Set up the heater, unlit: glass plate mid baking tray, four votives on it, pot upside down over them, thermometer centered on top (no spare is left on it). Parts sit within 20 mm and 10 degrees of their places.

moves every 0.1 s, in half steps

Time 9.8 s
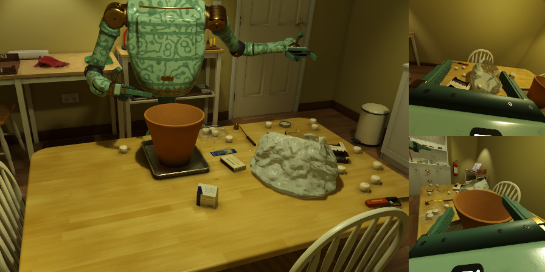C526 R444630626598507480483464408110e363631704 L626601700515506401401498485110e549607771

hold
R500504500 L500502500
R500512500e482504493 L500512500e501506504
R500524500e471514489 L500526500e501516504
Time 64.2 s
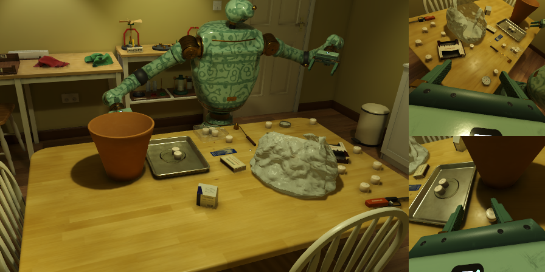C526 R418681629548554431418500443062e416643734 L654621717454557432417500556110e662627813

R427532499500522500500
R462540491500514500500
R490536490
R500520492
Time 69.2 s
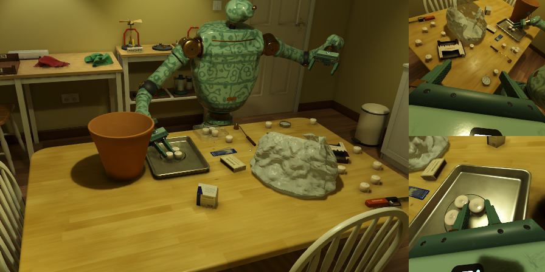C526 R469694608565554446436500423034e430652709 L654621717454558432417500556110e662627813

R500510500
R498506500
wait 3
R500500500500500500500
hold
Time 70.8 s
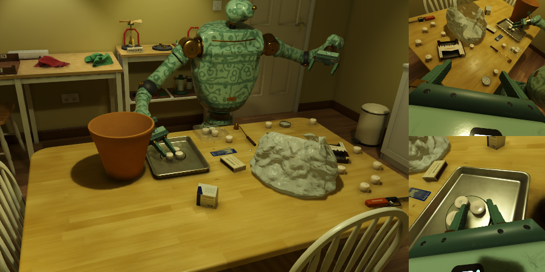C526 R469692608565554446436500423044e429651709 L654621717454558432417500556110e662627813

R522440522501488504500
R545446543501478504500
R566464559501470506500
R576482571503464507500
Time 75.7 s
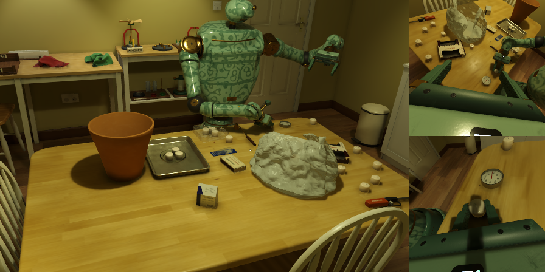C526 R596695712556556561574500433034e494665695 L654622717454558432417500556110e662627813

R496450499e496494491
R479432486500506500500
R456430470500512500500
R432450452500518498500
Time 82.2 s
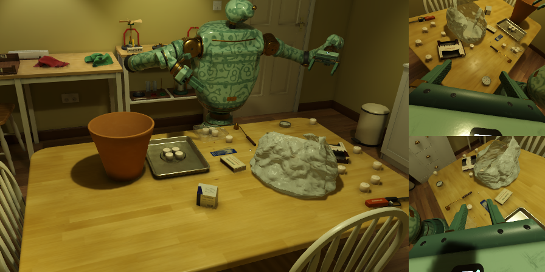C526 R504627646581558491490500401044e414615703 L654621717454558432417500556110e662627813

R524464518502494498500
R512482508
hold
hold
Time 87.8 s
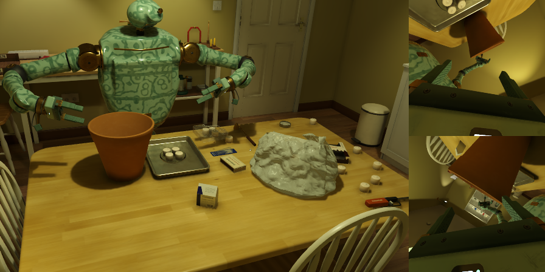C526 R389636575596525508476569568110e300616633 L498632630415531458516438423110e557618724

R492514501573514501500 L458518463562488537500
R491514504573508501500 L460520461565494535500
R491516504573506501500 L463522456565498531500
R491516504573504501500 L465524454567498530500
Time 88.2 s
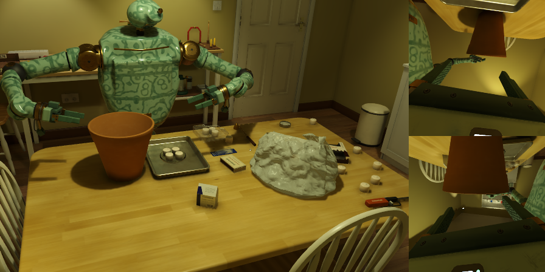C526 R386640576597519514483517597110e300613631 L488636620409527469530492405110e555631709

R491514504573502501500 L465522456567500530500
R491514504573502501500 L465522456566500528500
R491514504573504501500 L467520453564500529500
R491514504573504501500 L467520453565500531500
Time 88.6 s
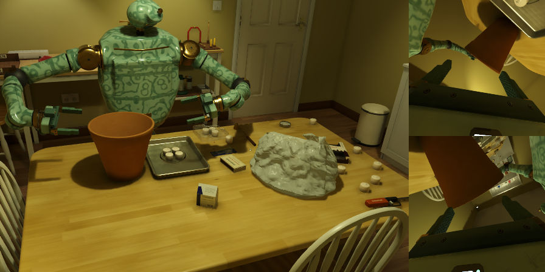C526 R385643576597511519485470594110e302619630 L481641611404521480526538411110e550638693

R491514504573502501500 L467520453567500530500
R490514502575502500500 L466520451566500528500
R492514501575504500500 L466518451564500529500
R492512501573504501500 L466518451565500531500
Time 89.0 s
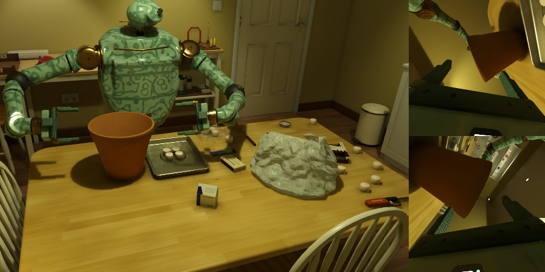C526 R383646576598499520487420559110e303622629 L473645599401505489510584446110e543643679

R492514501573502501500 L466518451565498531500
R492514500573502501500 L466518449564500529500
R494516499569504499500 L466520451560500525500
R511522502555502500500 L458526463546500520500
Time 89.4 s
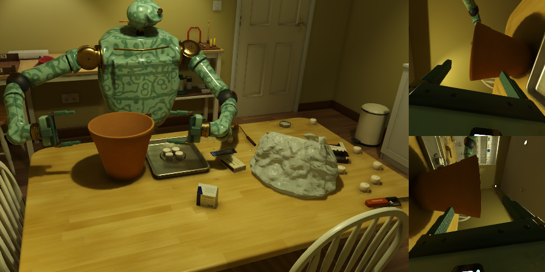C526 R381649576598490515488402517110e303623629 L467649590401492489494599485110e533647668

R529530505539502501500 L450534475529498513500
R536530506520502500500 L457530486513498506500
R529522505 L468522494
R517512505500500500500 L484512499
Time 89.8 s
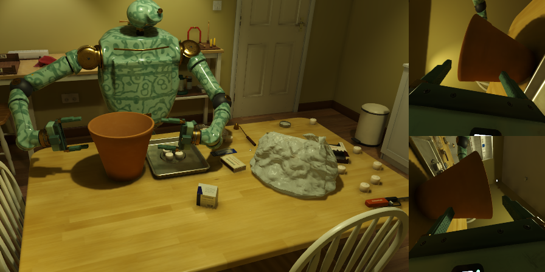C526 R388655577598487512487401498110e306629629 L457655586402488488488599499110e526650664

R507504503
hold
hold
hold
R519502503 L481496497
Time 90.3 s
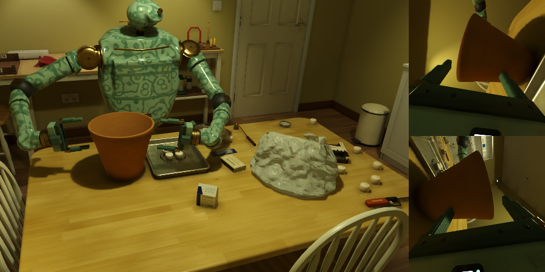C526 R388655577598488512488401499110e306630629 L457655586402488488488599499110e526651664

R538504505 L462494493
R543504504 L456496492e478512490
R535504504 L462500495
R527502505 L471502497
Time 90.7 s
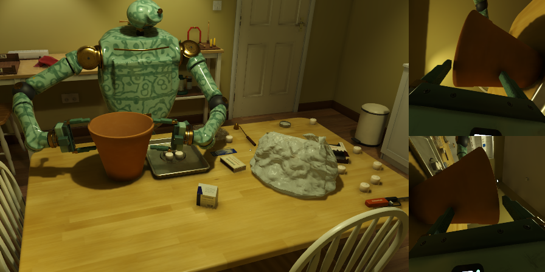C526 R395656578598488513488401499110e308633628 L450655585402488488488599498110e522652662

R521500504 L478500500
R513498504 L488500500
R513498504
hold
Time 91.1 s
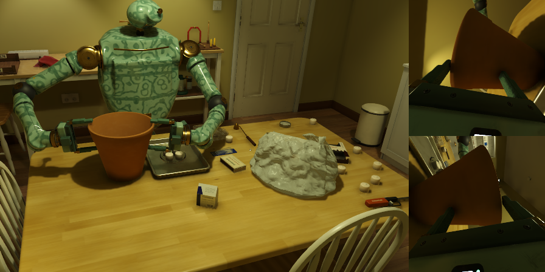C526 R398657578599489512489401499109e308633628 L448655584401489487489599499109e521652662

hold
R517488505501498496497 L486488501499500504497
R521476506e504510501 L480478500
R524460508494498491497 L476462502493500503500
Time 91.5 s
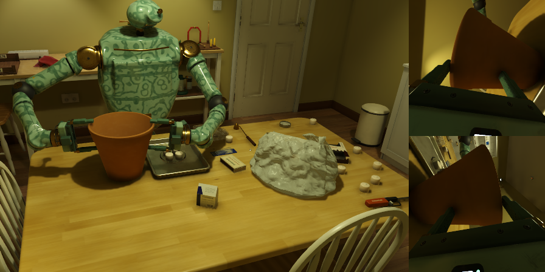C526 R398657578599492512492400499108e308632628 L447655584401490487490600499108e522652662

R523444516486498488500 L473444509485500505497
R521438525479496486497 L472434515475500507497
R519440527472492483500 L473436517467500508497
R522448529468492482500 L473442521461500507497
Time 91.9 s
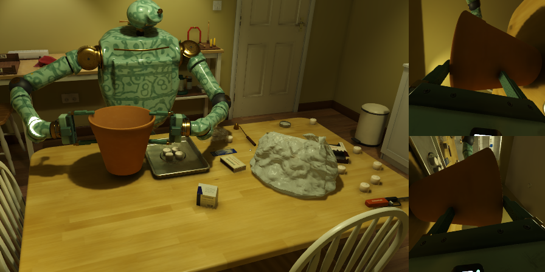C526 R399649579599494513493401511107e305627628 L447648586401494487496599488107e526650663

R522454530464492480500 L477450527459500508500
R525462536462490481500 L477458531457502508497
R527470538462488481500 L480466532457502508500
R530478539462488481500 L482472534457504508497
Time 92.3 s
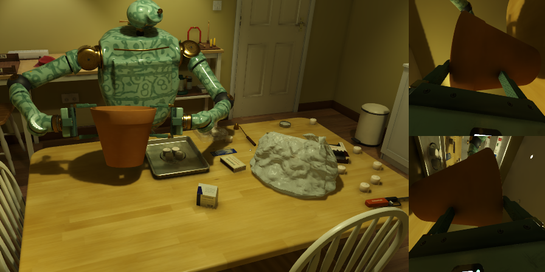C526 R400643583598495517488409540107e304625629 L448642591401496487502591458107e529650667

R530482541462488481500 L485476537457506508497
R532484543462488481497 L487478539456506506500
R534488542462488481500 L489482539456508506500
R536490542462486481497 L491484538456508504500
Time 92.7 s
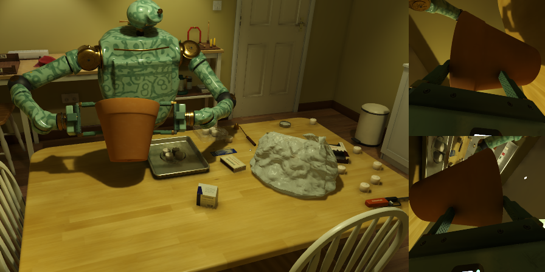C526 R403643588598496521483425564107e304627631 L451642596401497486507575435107e532651673

R537492544462486481500 L491488540456510504500e489522516
R539492546460486481500 L494488542456510504500
R541494545460486483497 L494490542456512502500
R543494543460484483500 L496492542457512500500
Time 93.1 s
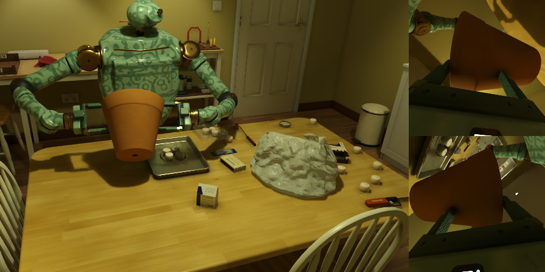C526 R407644593597497524479443580106e305630632 L455643602401498485511556418107e535653680

R543496543460484483500 L498492541457514500500
R543496545460484483500 L498494541457514498500
R545496544458484483500 L498494541457514498500
R547498542458484483500 L499496541457516496500
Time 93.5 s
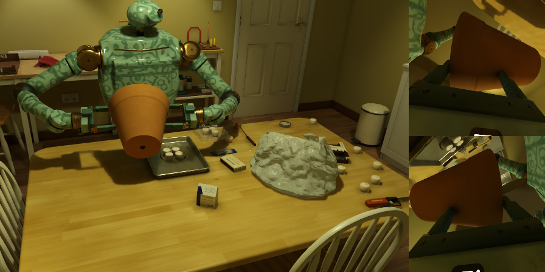C526 R414647599596500527474472592106e307636632 L461645609402499483516528405107e538654688

R547498542459484485497 L501496538456516494500
R548500540459484485500 L501498536456516494500
R548500538459484485500 L501498536456516492500
R548500538459482487500 L501500536458516492500
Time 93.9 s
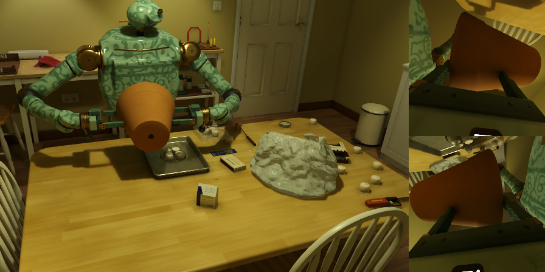C526 R419649603596501529471498596106e311641632 L467647614402501481519502402107e541653696

R549502536459484487500 L500502535457516490500
R549502536459484487500 L502502532457518488500
R549502534459484489500e543538482 L502502530459518487500
R549502532458484492500 L501502528461516485500
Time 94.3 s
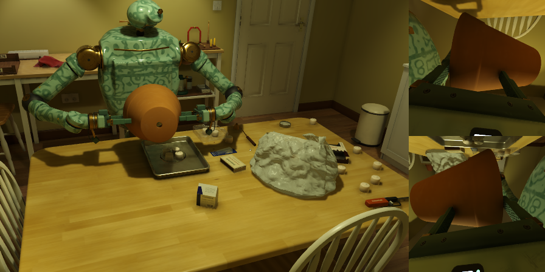C526 R426651607595503530470526592106e315648632 L474650618402502479520473406107e543652703

R548504530458484492500 L501504526460516483500
R548504528458484492500 L500504524460516483500
R548506526458484492500 L500506522460516483500
R547506524458484494500 L502508520461516479500
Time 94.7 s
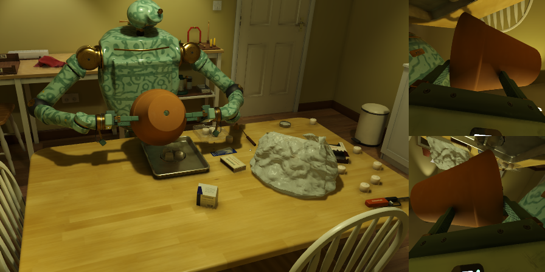C526 R434654610595505531472557577106e320653632 L481652622403503476519444419107e544650709

R545510522458484494500 L501512518463514478500
R544510518458486496500 L501512514463514476500
R542512517458486496500 L500514512463512474500
R541514513458486496500 L500516510463512474500
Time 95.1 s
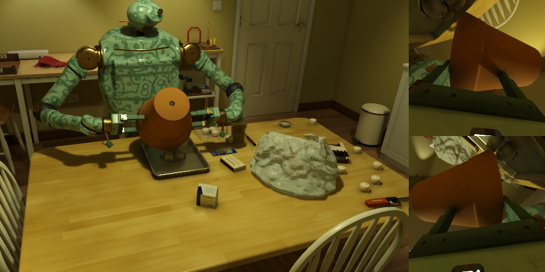C526 R440658611595506532476578558106e326657631 L487656624404504473514422439107e544650712

R539520511459488498500 L500522508465510474500
R538522507459490498497 L499524504464508472500
R536524506459490498500 L498526500466508472500
R533526504459492499500 L496530499466506472500
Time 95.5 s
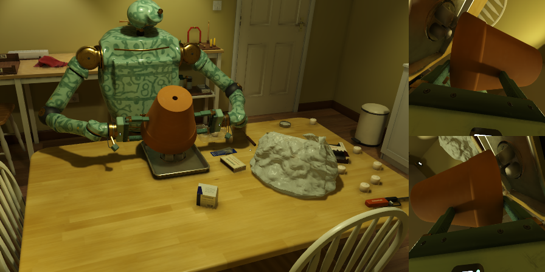C526 R444663610594506532482592536106e331661631 L491661625405504471508409460107e543651714

R531532500459492499500 L495534497468504469500
R528532497459494499500 L493536493468504469500
R528530495462494501500 L492534489470502469500
R524524496466496504500 L490526490474502472500
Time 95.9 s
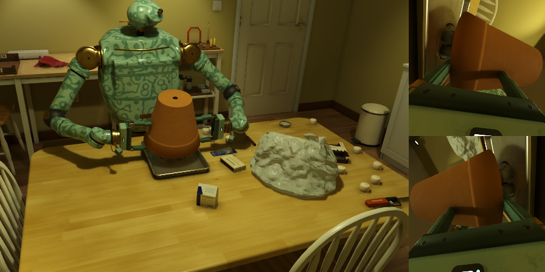C526 R448670608594506533492600505106e336664631 L494669623406504467499400490107e541654714

R520516496474498505500 L486520490483502475500
R518508501485500509500 L484510493494500479500
hold
R516498507496502513497
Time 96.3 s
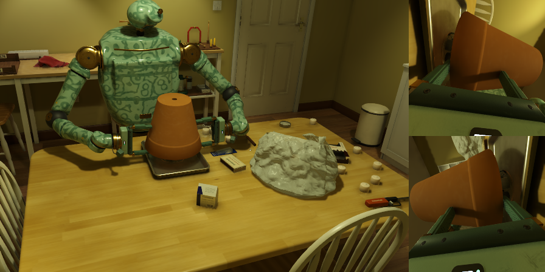C526 R449673606594506533496600494106e338665630 L495671622406505466495400501107e540655713

L481500497505502483500
hold
hold
hold
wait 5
